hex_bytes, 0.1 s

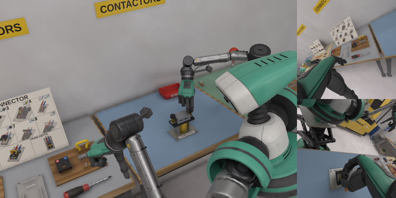R 132 775 1186, -1 100 1, -18 1 -98, 21, tips 15 28 124, 24 64 125, 6 64 126, -10 40 66, -22 39 59. L -164 595 627, 0 100 0, 81 0 -59, 96, tips 15 12 123, 23 -106 124, 6 -106 125, -10 -40 66, -21 -39 60. Base. Camera 896, -5 51 86, 100 9 0

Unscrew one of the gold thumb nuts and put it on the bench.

800800800800800800D138008008008007D38008007DB804800800800800800800800800800800800800000800800800800800800800800800800800800800800800800800800
